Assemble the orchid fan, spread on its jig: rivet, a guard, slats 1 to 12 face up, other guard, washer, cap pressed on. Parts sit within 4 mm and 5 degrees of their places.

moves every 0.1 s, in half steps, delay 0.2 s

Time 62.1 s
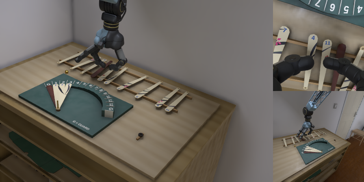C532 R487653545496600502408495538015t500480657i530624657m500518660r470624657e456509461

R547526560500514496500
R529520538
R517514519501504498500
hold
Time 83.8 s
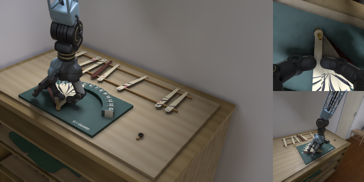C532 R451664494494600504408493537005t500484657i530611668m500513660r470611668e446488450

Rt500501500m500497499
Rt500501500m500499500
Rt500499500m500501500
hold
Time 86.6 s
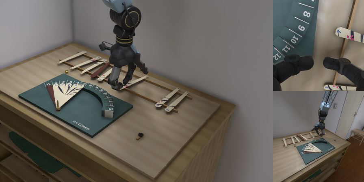C532 R505653509503600504558495581016t500479658i530625657m500519660r470625657e443494462

R609502531499592497500
R609504531499592497500
R607508531499592497500
R606514528499590497500
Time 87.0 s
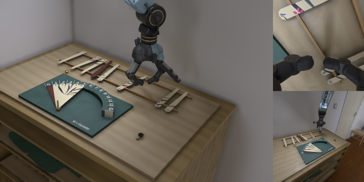C532 R527653516503600501595497530016t500479658i530625657m500519660r470625657e446508473

R597520528501586498500
R584524524501582498500
R563522516501568498500
R538518509501544498500
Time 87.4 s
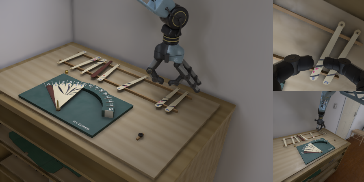C532 R547655522503600498595497468016t500479658i530625657m500519660r470625657e452530480

R518510504501520498500
R506504501501506498500
R502502501
hold
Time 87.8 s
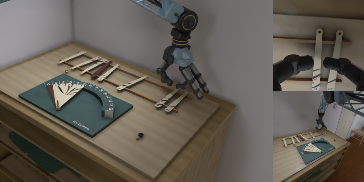C532 R554658524502600498582497443016t500479658i530625657m500519660r470625657e457544480

hold
R497516496
R495530496
R496538494500502500500
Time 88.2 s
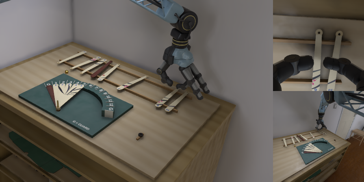C532 R555659524503600498582497444016t500479658i530625657m500519660r470625657e457544480

R499532497
R499522497
R500514500t500502500m500498500
R500506500t500505500m500495500
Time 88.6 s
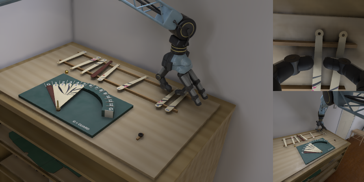C532 R554666523503600498582497443016t500479658i530625657m500519660r470625657e458547480

hold
R500500500497500496500t500504500m500495500
R499498502496500494500t500499500m500498499
R497494501494500493500t500501499i500496503m500495497r500496503
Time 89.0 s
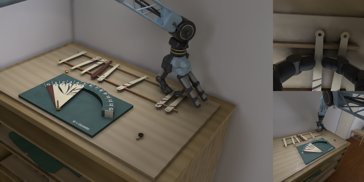C532 R554667523503600498582497443010t500482658i530625657m500515660r470625657e458548480

R498486499496498494500i500493506r500493506
R496474498497492496500t500503499i500493506m500495498r500493506
R490464498500484500500t500503499i500493506r500493506
R473456492500460500500i500493505r500494505
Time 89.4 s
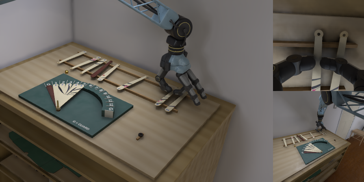C532 R554665523507600495582491444007t500482658i530620661m500513659r470620661e455546483

R454450485500436500500i500496503r500496503
R430452480499422502500t500503498i500497502r500499501
R416460476499420502500i500497502m500496498
R405470471501418503500e465388466
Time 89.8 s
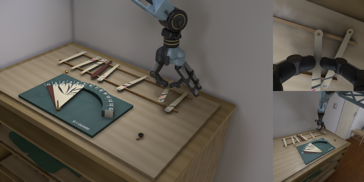C532 R547656521509600498596491473006t500483658i530613666m500512659r470614666e451533482

R395474468501412503500r500502498e470394455
R392484467498410504500e478406448
R392492467498408504500
R392500467498410504500
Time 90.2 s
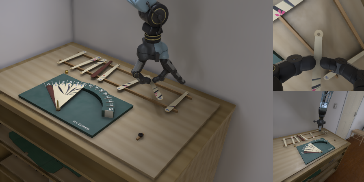C532 R528651515509600503595491531006t500483658i530611668m500513659r470614666e445510475

R392500467498410504500
R391500469499410502500
R393498469499408502500
R392500467498408504500
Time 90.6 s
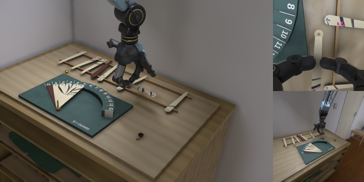C532 R506650509505600506557492582006t500483658i530611668m500513659r470612668e442495463

R394500468498410504500
R394500468500410504500
R394498468501410503500
R394500468499410502500
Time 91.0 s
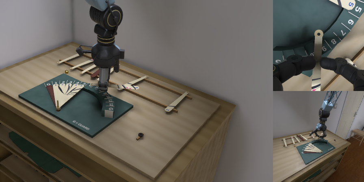C532 R484650502501600507497493600006t500483658i530611668m500513659r470612668e442486452

R395504470499410502500
R405510473499414502500
R421518476499422502500
R446520483499442502500
